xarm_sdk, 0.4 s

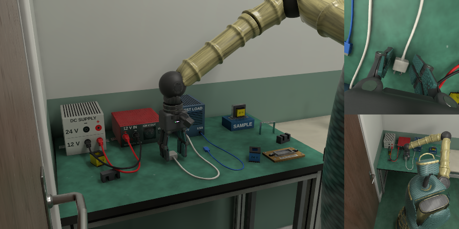R 714 -112 30, 2 -1 -100, 36 93 -1, 52. Base. Camera 25 639 505, 64 -70 -32, -74 -67 -1
arm.set_servo_cartesian([714.4, -111.9, 30.3, -179.6, 1.1, 159.1])
arm.set_gripper_position(392)
base.move(0.0, 0.0, 0.0)

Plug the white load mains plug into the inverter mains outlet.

arm.set_servo_cartesian([714.2, -111.6, 21.6, -179.8, 1.2, 159.1])
